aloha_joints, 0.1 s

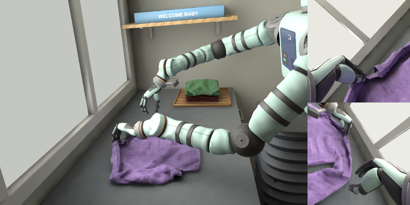R joints 64 47 -61 82 76 -56 35, 609 -150 865, 1 0 -100, 86 50 1, 31, tips 13 18 105, 18 61 105, 3 62 105. L joints 41 11 -22 66 -12 -29 51, 692 94 836, 60 -10 -80, -79 14 -60, 0, tips 14 -34 105, 18 -40 105, 4 -37 105. Torso joints 250. Base. Camera 339 958 1290, 21 -92 -32, -98 -20 -9
[0.722, 0.186, -0.384, 1.145, -0.209, -0.507, 0.898, 0.00, 0.014, -0.034, 0.105, 0.018, -0.040, 0.105, 0.004, -0.037, 0.105, 1.123, 0.824, -1.070, 1.431, 1.318, -0.982, 0.618, 0.39, 0.013, 0.018, 0.105, 0.018, 0.061, 0.105, 0.003, 0.062, 0.105, 0.250, 0.000, 0.000, 0.000]

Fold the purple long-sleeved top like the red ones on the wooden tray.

[0.796, 0.195, -0.406, 1.056, -0.122, -0.520, 0.878, 0.01, 0.015, -0.058, 0.095, 0.016, -0.026, 0.098, 0.004, -0.031, 0.101, 1.123, 0.825, -1.070, 1.431, 1.318, -0.981, 0.618, 0.39, 0.013, 0.017, 0.105, 0.018, 0.062, 0.106, 0.003, 0.062, 0.105, 0.250, 0.000, 0.000, 0.000]
